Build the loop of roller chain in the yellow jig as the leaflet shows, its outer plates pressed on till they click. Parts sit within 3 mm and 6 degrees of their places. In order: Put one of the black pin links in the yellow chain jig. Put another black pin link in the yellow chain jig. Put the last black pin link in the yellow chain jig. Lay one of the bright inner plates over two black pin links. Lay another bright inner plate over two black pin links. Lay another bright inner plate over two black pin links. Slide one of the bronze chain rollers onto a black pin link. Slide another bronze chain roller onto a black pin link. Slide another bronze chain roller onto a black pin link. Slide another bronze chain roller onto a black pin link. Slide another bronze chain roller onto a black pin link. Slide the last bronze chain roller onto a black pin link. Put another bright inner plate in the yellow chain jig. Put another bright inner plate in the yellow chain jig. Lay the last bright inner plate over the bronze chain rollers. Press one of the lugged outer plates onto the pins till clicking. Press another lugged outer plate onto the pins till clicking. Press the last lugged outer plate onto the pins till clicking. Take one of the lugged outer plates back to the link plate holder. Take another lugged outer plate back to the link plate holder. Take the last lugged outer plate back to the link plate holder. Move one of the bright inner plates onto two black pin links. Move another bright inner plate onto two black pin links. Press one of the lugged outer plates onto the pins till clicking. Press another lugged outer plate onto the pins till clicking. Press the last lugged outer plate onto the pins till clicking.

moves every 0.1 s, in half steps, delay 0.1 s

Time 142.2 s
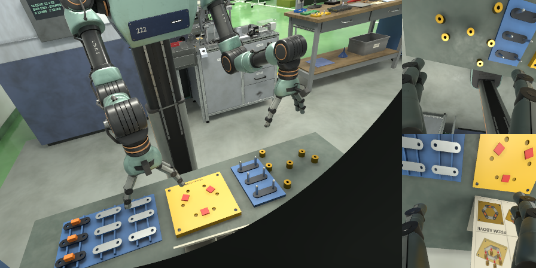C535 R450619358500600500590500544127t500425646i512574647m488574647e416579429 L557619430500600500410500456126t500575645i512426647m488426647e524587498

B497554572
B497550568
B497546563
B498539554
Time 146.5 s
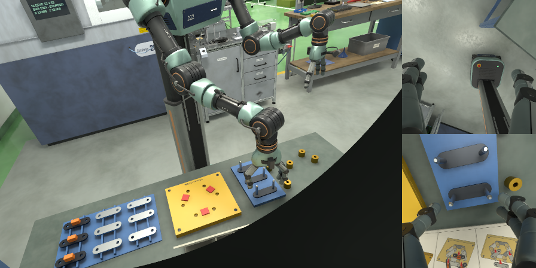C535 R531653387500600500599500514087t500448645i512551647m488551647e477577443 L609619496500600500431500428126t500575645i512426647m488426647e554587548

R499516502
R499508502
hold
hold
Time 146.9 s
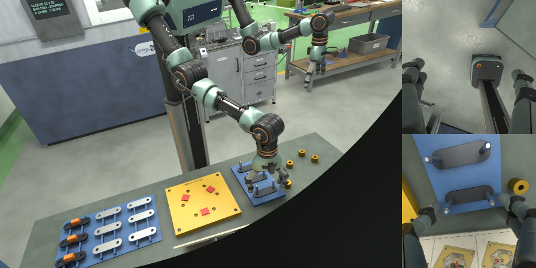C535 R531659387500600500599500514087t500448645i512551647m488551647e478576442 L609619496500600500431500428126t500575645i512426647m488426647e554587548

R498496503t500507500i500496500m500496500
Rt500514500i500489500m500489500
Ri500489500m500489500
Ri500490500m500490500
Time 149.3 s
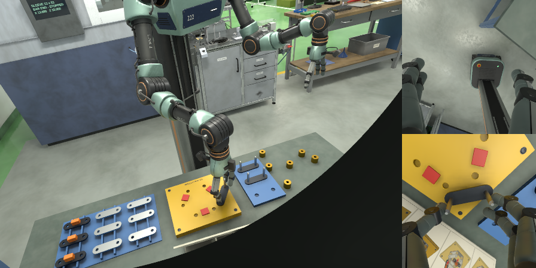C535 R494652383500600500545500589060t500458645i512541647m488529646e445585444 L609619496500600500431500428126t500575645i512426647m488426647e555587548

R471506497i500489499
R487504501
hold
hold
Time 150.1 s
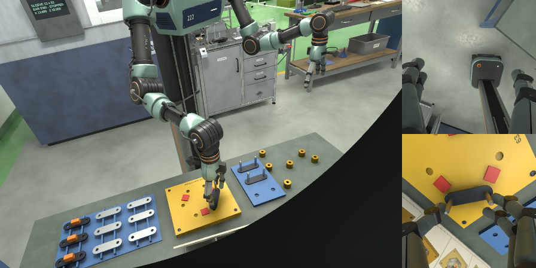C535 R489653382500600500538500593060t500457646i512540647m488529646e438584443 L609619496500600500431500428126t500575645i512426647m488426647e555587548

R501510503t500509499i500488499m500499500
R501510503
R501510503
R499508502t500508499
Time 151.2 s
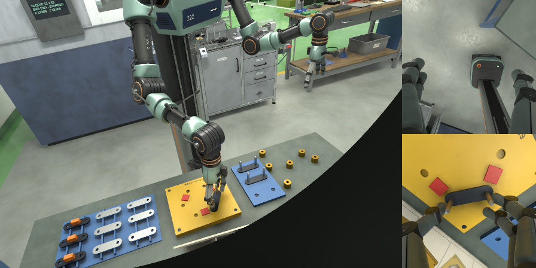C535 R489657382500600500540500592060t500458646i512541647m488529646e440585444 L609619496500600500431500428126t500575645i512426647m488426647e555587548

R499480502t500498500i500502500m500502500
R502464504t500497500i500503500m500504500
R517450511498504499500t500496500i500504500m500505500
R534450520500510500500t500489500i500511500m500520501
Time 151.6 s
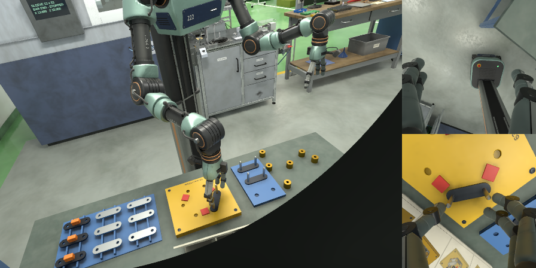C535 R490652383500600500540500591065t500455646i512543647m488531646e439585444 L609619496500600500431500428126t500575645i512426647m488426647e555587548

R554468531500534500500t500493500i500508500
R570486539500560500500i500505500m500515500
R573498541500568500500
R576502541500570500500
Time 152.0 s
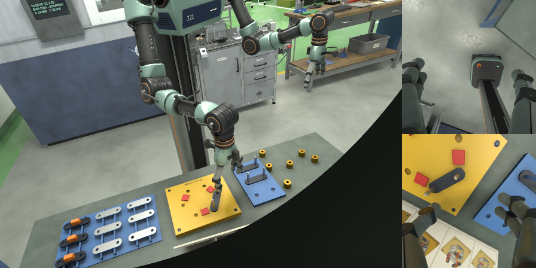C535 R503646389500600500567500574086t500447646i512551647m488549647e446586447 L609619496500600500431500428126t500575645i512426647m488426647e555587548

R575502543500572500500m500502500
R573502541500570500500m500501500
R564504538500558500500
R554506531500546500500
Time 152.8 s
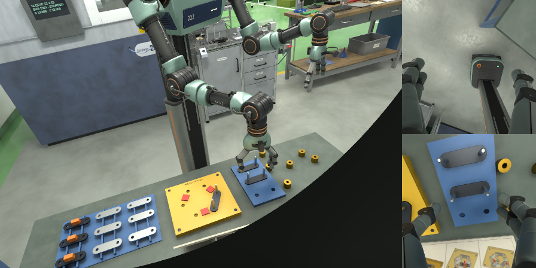C535 R527650402499600500599501514087t500448646i512551647m488551647e469586457 L609619496500600500431500428126t500575645i512426647m488426647e554587548

hold
hold
R497510501
R497522501
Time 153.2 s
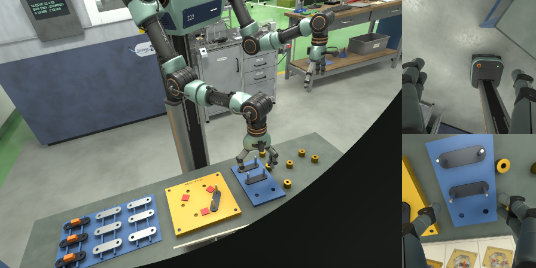C535 R527650402500600500599500514087t500448646i512551647m488551647e469587457 L609619496500600500431500428126t500575645i512426647m488426647e554587548

R497528501
R497528501
R497524501
R497516501
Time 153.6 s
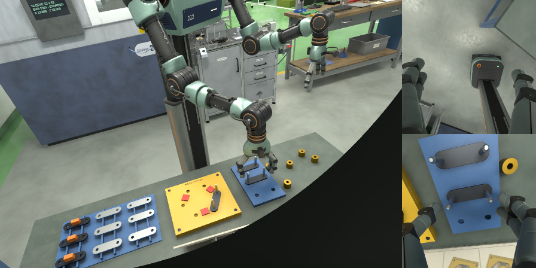C535 R527656402500600500599500514087t500448646i512551647m488551647e469586457 L609619496500600500431500428126t500575645i512426647m488426647e555587548

R499508502
hold
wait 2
Rt500509500i500493500m500492500
Rt500512500i500489500m500488500
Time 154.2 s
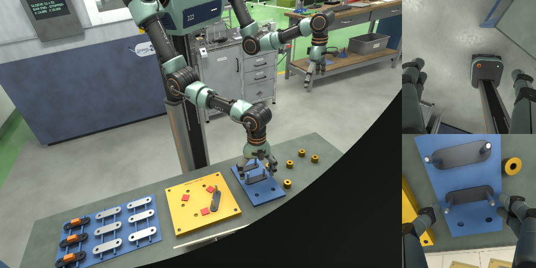C535 R527658402500600500599500514087t500448646i512551647m488551647e470586457 L609619496500600500431500428126t500575645i512426647m488426647e555587548

Rm500488500
Rt500507500i500496500m500495500
Rt500493500i500500499m500499500
Rt500496500i500497500m500499500
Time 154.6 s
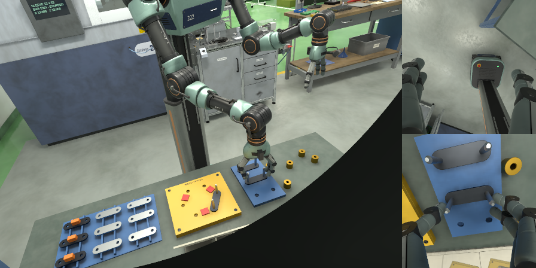C535 R527659402500600500599500514067t500457646i512543647m488540647e470586457 L609619496500600500431500428126t500575645i512426647m488426647e555587548

Rt500501499i500494499m500495499
Rt500507499i500492499m500493499
R497498501
Rt500510499i500489499m500492499
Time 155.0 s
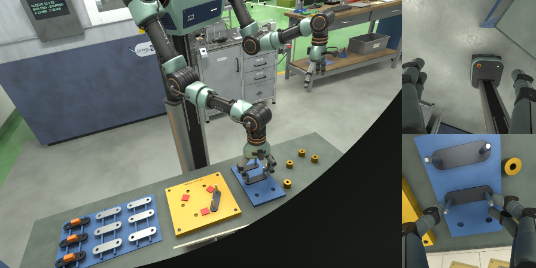C535 R527659402500600500599500514066t500456645i512540646m488536646e470586457 L609619496500600500431500428126t500575645i512426647m488426647e555587548

Rt500510499i500488499m500493499
Rm500494500
R499494502t500510499i500486499m500496500
R499482502
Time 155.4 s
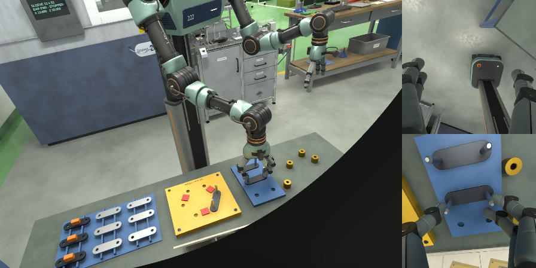C535 R527659402500600500599500514060t500458645i512541646m488528645e470586457 L609619496500600500431500428126t500575645i512426647m488426647e554587548

R490468501t500508499i500488499
R465462498t500507500i500489499m500501501
R436468496t500506500m500502501
R406480493t500505500i500490499
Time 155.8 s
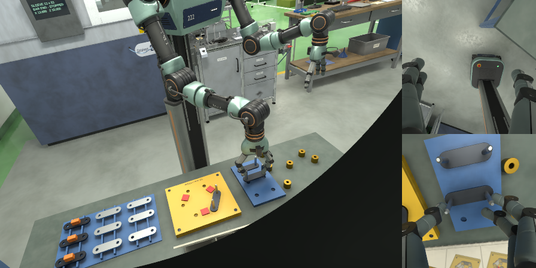C535 R525654402500600500599500514059t500458645i512541647m488526645e466587457 L609619496500600500431500428126t500575645i512426647m488426647e554587548

R386492491m500502500
R377498490
R377498490t500506500i500489499
R383498492t500507500i500488499m500499500
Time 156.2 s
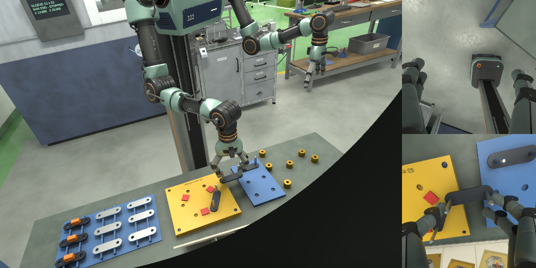C535 R501651400500600500599500514061t500457645i512540647m488529646e444590457 L609619496500600500431500428126t500575645i512426647m488426647e555587548

R396500494t500509499m500498499
R411502494t500510499i500488499
R431502495
R455506499t500508499
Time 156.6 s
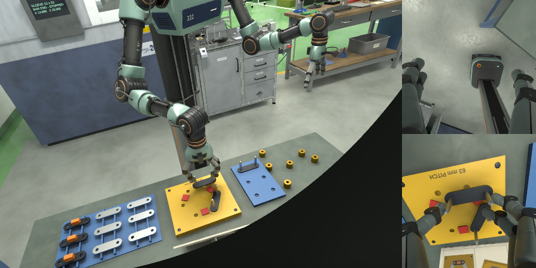C535 R480651398500600500599500514060t500458646i512540647m488528646e420584453 L609619496500600500431500428126t500575645i512426647m488426647e555587548

R473508501
hold
R497498501t500507500i500489499m500501501
hold
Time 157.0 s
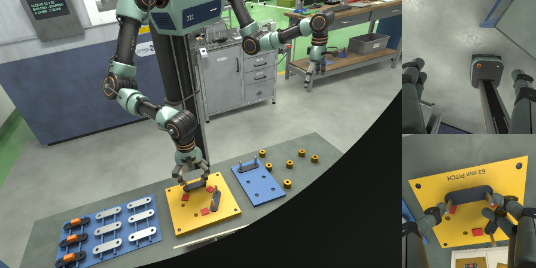C535 R471653398500600500599500514059t500458645i512540647m488527645e413581452 L609619496500600500431500428126t500575645i512426647m488426647e555587548

hold
R499506504500502500500i500488498
R501514506
R501516503
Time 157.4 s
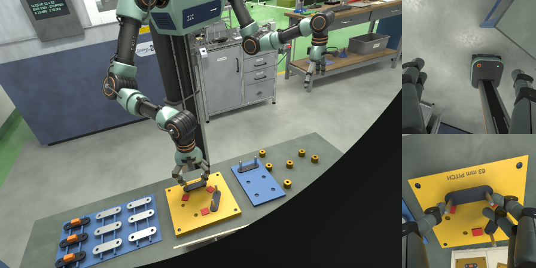C535 R471654398500600500599500514060t500458646i512540647m488528646e414581452 L609619496500600500431500428126t500575645i512426647m488426647e555587548

R501514503
hold
R498500503
hold
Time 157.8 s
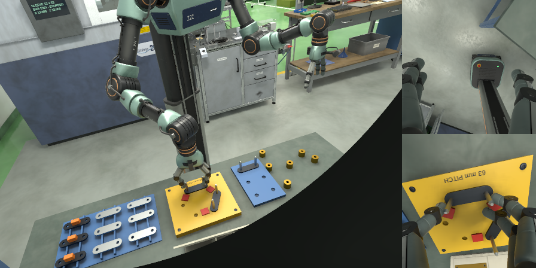C535 R471657398500600500599500513060t500457646i512540647m488528646e416583453 L609619496500600500431500428126t500575645i512426647m488426647e555587548

hold
Rt500504500i500495500
R499494502t500499500i500499500
R499478502t500498500i500501500m500502500
R502460504t500497500i500502500m500503500
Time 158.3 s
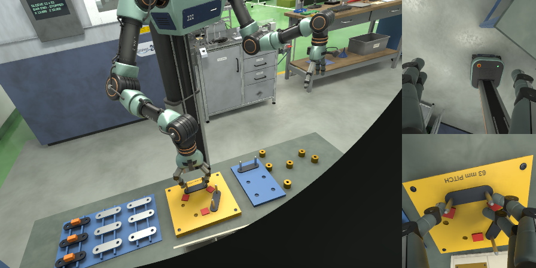C535 R471657398500600500599500513061t500457646i512541647m488528646e415583453 L609619496500600500431500428126t500575645i512426647m488426647e555587548

R524450511t500496500i500504500m500505500
R551450522t500493500i500508500m500513500
R581470534t500491500i500509500m500520501
R604488542t500495500
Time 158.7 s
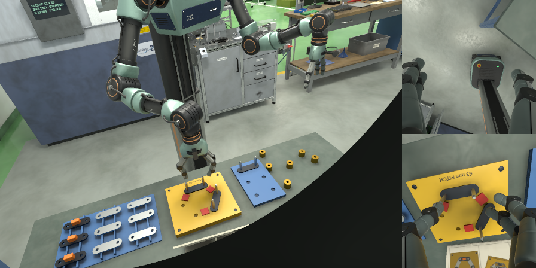C535 R478647401500600500599500513074t500451646i512546647m488536646e417583453 L609619496500600500431500428126t500575645i512426647m488426647e555587548

R613498546m500511500
R613502546
R607502545
R596502540499498502500
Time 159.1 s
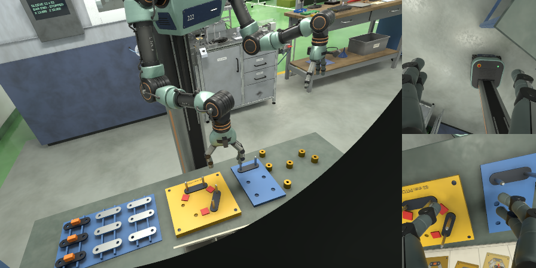C535 R503647410500600500599500513087t500448646i512551647m488550647e442592464 L609619496500600500431500428126t500575645i512426647m488426647e555587548

R582504535
R565506529
R543510519
R527512510
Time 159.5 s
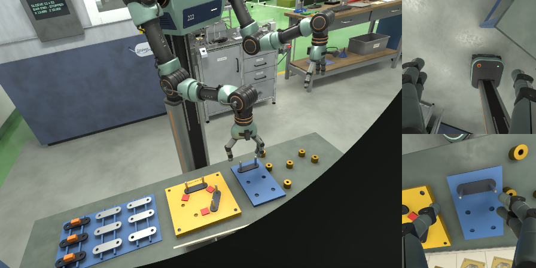C535 R519648416499600500599501514087t500448646i512551647m488551647e461591471 L609619497500600500431500428126t500575645i512426647m488426647e554587548

R510508507
hold
hold
hold
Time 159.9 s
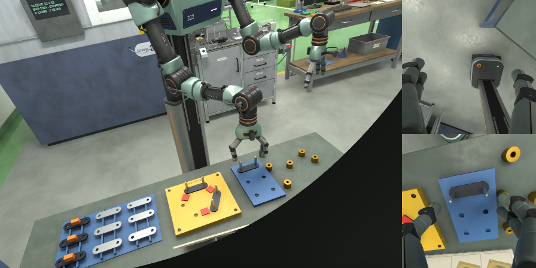C535 R523650418499600500599501514087t500448646i512551647m488551647e464591472 L609619496500600500431500428126t500575645i512426647m488426647e554587548

hold
R497498501
R497500498
hold
R497498501
hold
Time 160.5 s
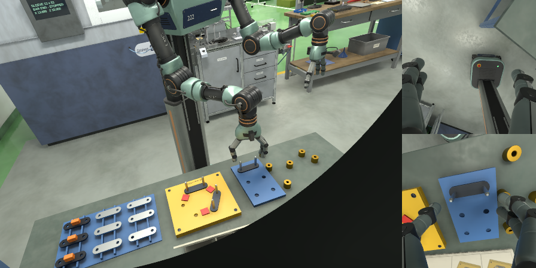C535 R522650418499600500599501514087t500448646i512551647m488551647e464591472 L609619496500600500431500428126t500575645i512426647m488426647e555587548

hold
R499518502
R499536502
R497536501
R497530501499500497500
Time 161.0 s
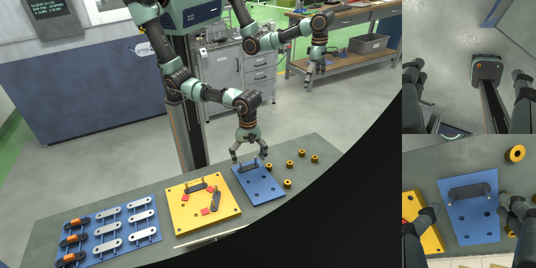C535 R522654418499600500599501514087t500448646i512551647m488551647e464591472 L609619497500600500431500428126t500575645i512426647m488426647e555587548

R497516501
hold
hold
Rt500505500i500497500m500496500
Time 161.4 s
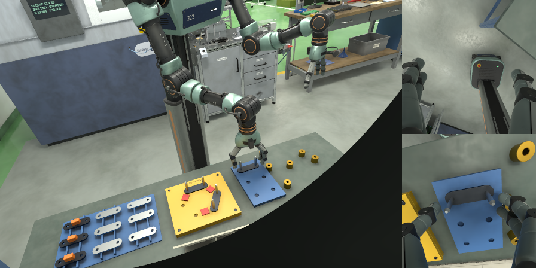C535 R522658418500600500599500514087t500448646i512551647m488551647e463591471 L609619496500600500431500428126t500575645i512426647m488426647e555587548

Rt500513500i500489500m500488500
Ri500489500m500488500
Ri500489500m500490500
Rt500494500i500495500
Rt500495500i500498500m500499500
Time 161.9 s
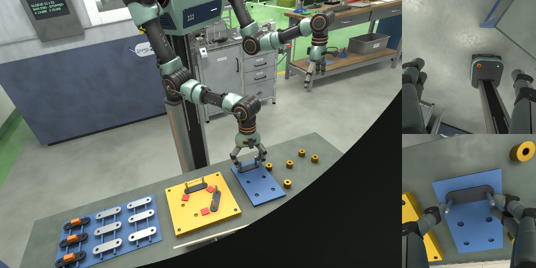C535 R522658418500600500599500514066t500458646i512543647m488540647e463591471 L609619496500600500431500428126t500575645i512426647m488426647e555587548

Rt500500499i500496499m500498499
Rt500507499i500493499m500495499
hold
Rt500510499i500489499m500492499
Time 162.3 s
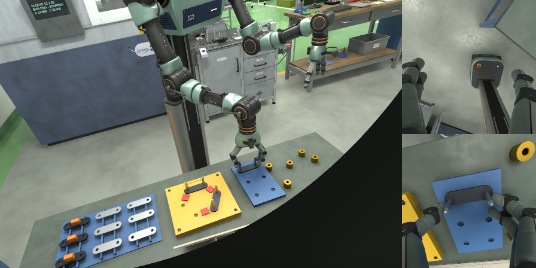C535 R522658418500600500599500514067t500455646i512541647m488537646e463591471 L609619496500600500431500428126t500575645i512426647m488426647e555587548

R497496501t500510499i500488499m500493500
R499484502i500487499m500494500
R497468501t500510499i500486499m500496500
R492446497m500497500
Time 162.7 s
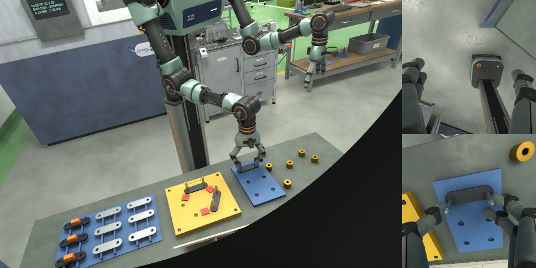C535 R522658418500600500599500514060t500458645i512541647m488529645e463591471 L609619496500600500431500428126t500575645i512426647m488426647e555587548

R479430488500502500500t500508499i500488499m500499500
R448440466502520501500t500507500m500501500
R418458443502540501500t500506500i500489499
R399476428500550500500t500505500i500490499m500503501
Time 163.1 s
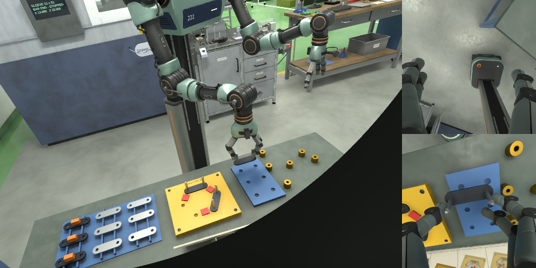C535 R517645414500600500600500508059t500458645i512541647m488527646e459591469 L609619497500600500431500428126t500575645i512426647m488426647e555587548

R396488426500554500500
R394490425500558500500t500507499i500489499m500501500
R397490427500558500500t500508499i500488498m500499499
R396490429500560500500
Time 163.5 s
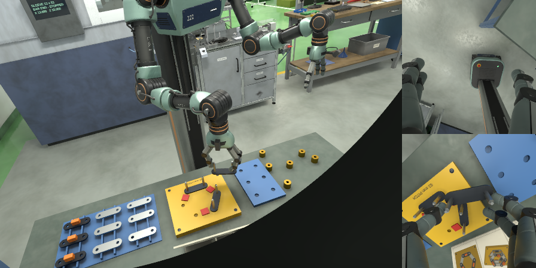C535 R495642398500600500595500468061t500458646i512540647m488529646e437588453 L609619496500600500431500428126t500575645i512426647m488426647e555587548

R401492429500558500500m500499500
R404504434500554500500i500489499
R414518441500548500500
R438538459500530500500
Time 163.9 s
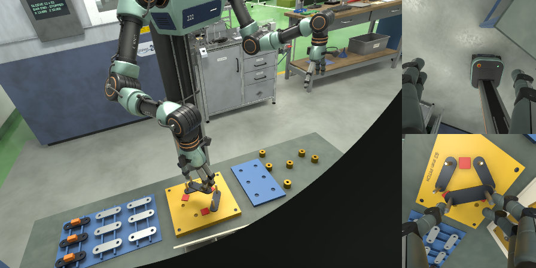C535 R473641382500600500572500431060t500458645i512540647m488528646e418577440 L609619496500600500431500428126t500575645i512426647m488426647e555587548

R465550477
R487542494t500506500i500489499m500501500
R496530499
R499512502497500501500i500490499
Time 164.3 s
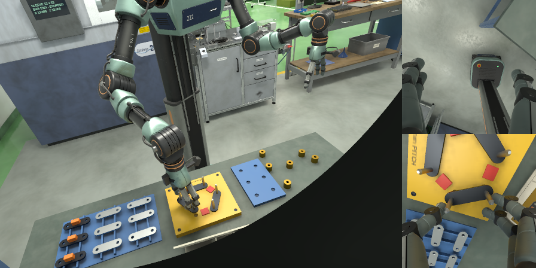C535 R464650375500600501562500421060t500458645i512541647m488528646e417576438 L609619496500600500431500428126t500575645i512426647m488426647e555587548

Ri500489499
Rt500508499i500488499m500499500
Rt500509499m500498500
Ri500487499
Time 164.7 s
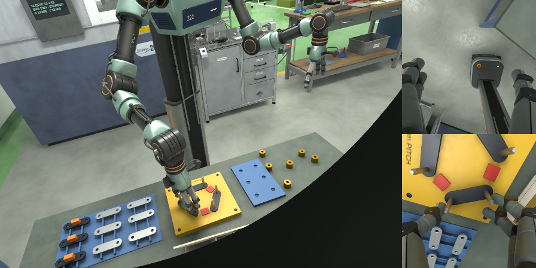C535 R463653375500600500562500422060t500457646i512540647m488528646e418576439 L609619496500600500431500428126t500575645i512426647m488426647e555587548

Ri500488499m500499500
R502496504t500507500i500489499
R503496507t500506500m500501500
R501496506t500505500i500490499m500502500
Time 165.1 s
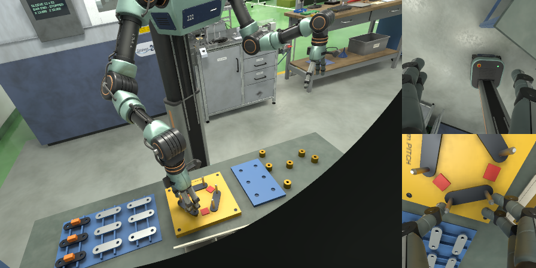C535 R464653375500600500562500422059t500458646i512541647m488527646e418576439 L609619496500600500431500428126t500575645i512426647m488426647e555587548

hold
Rt500506499i500489499
Rt500508499i500488498m500499500
R500500500500502500500t500509499i500487498m500498500
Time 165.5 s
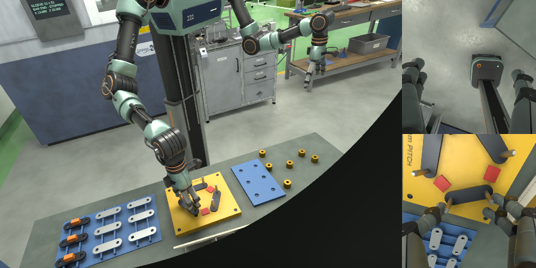C535 R464653376500600500562500422060t500457646i512540647m488528646e418577439 L609619496500600500431500428126t500575645i512426647m488426647e555587548

R500508500
R502514501i500488499
R501516503t500508499i500489499
R501510503500500500500t500507499m500501500
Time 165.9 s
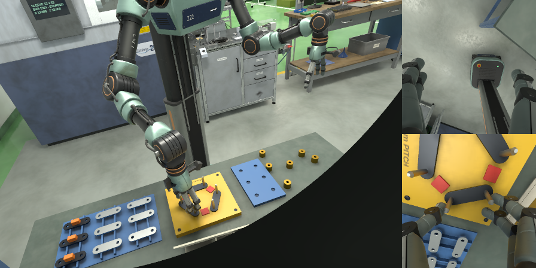C535 R464655375500600500561500421059t500458646i512540647m488527646e420577439 L609619496500600500431500428126t500575645i512426647m488426647e555587548

R501502503t500506500i500490499m500502500
hold
Rt500506500m500502500
Rt500507499i500489498m500499500
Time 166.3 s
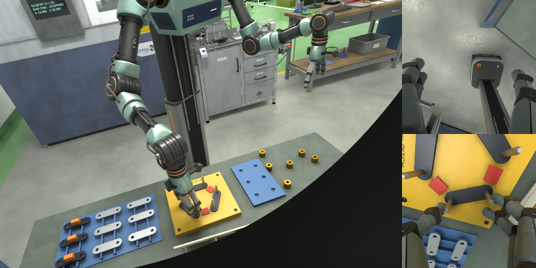C535 R464657375500600500561500421060t500457646i512540647m488528646e421578439 L609619496500600500431500428126t500575645i512426647m488426647e555587548

Rt500504500i500494500m500499500
Rt500501500i500501500m500499500
R498486503t500499500i500502500m500502500
R498468503t500497500i500503500m500504500
R489464498500506500500t500496500i500503500m500505500
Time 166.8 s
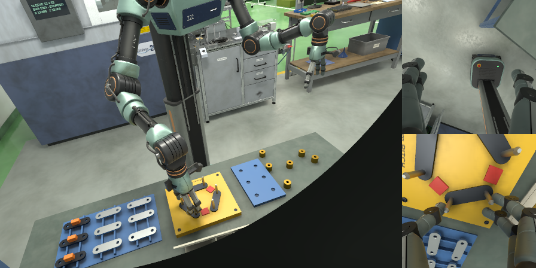C535 R464656375500600500561500421062t500457646i512542647m488528646e420577439 L609619496500600500431500428126t500575645i512426647m488426647e555587548

R472474488500514500500t500492500i500507500m500513500
R461486483500530500500t500486500i500514500m500524501
R461496483500552500500t500490500i500511500
R461500483500568500500m500515500
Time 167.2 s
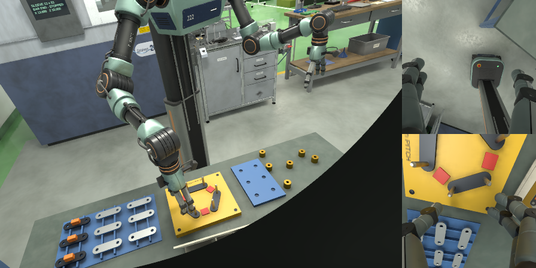C535 R459651373500600500551500414079t500449646i512549647m488540646e415573437 L609619496500600500431500428126t500575645i512426647m488426647e555587548

R462502485500570500500
R464504486500570500500
R464504486500572500500
R462504485500572500500
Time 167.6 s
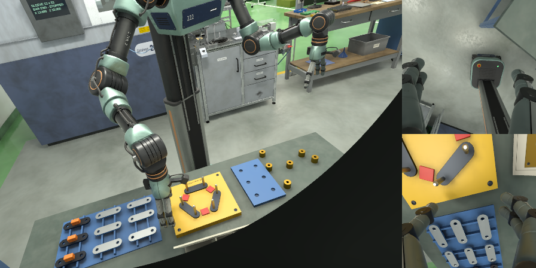C535 R451652369500600500501500400095t500443646i512555647m488555647e412570435 L609619496500600500431500428126t500575645i512426647m488426647e555587548

R462504485500572500500
R462504485497572501500
R462504485497572501500
R463504487500570500500
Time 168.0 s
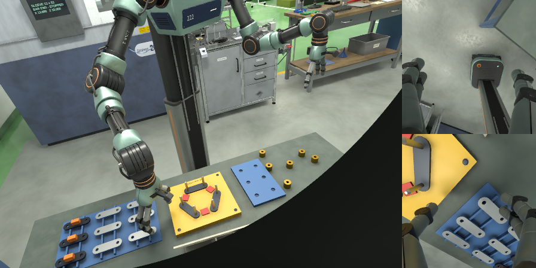C535 R442653365500600500448500415096t500443646i512555647m488555647e410568433 L609619496500600500431500428126t500575645i512426647m488426647e555587548

R464504486500570500500
R462506485500570500500
R464508486500562500500
R467510488499544502500
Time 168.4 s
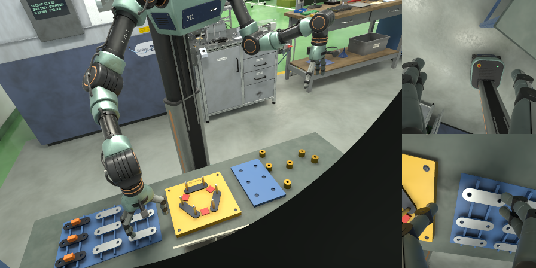C535 R434655361500600500411500454096t500443646i512555647m488555647e410566431 L609619496500600500431500428126t500575645i512426647m488426647e555587548

R475512491499520502500
R483510496
R494504501
hold
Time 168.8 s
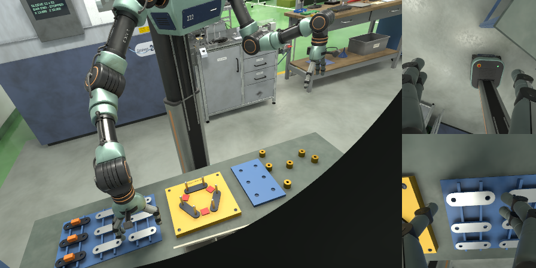C535 R428658358500600501404500473096t500443646i512555647m488555647e413566429 L609619496500600500431500428126t500575645i512426647m488426647e555587548

hold
hold
R501514503
R501530503498500499500
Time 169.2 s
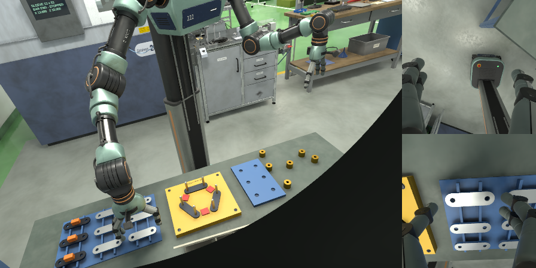C535 R428658358500600500404500473096t500443646i512555647m488555647e413566429 L609619496500600500431500428126t500575645i512426647m488426647e555587548

R501530503
R501524503
R502514504
R501502503
